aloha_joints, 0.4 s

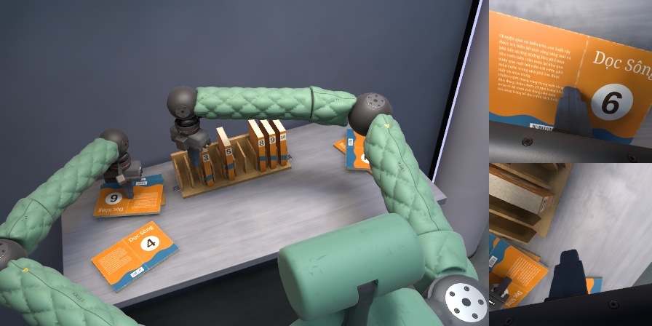R joints 103 14 -86 87 102 -97 -52, 769 128 181, -1 0 -100, -80 -59 1, 0. L joints 107 46 -111 87 102 -85 20, 872 344 32, -4 1 -100, 29 96 0, 0. Torso joints 454. Base. Camera -277 253 1067, 73 -19 -66, -32 -95 -8
[1.866, 0.811, -1.929, 1.515, 1.789, -1.482, 0.354, 0.00, 1.800, 0.251, -1.509, 1.526, 1.785, -1.696, -0.910, 0.00, 0.454, 0.000, 0.000, 0.000]

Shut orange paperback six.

[1.870, 0.828, -1.921, 1.575, 1.787, -1.487, 0.397, 0.00, 1.800, 0.250, -1.509, 1.525, 1.785, -1.696, -0.911, 0.00, 0.453, 0.000, 0.000, 0.000]
